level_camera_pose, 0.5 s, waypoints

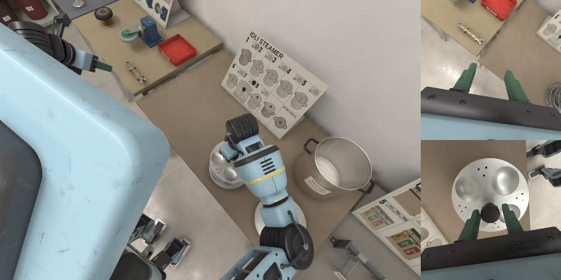R 99 688 260, 2 100 -1, -78 1 -62, 43. L -354 502 506, 23 82 52, 92 0 -40, 55. Base. Camera 852, 2 91 42, 100 -2 0
R525672315502600499422501438043 L411626376523582552592500460055 B500500500

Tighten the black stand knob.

R525672315502600500495500400043
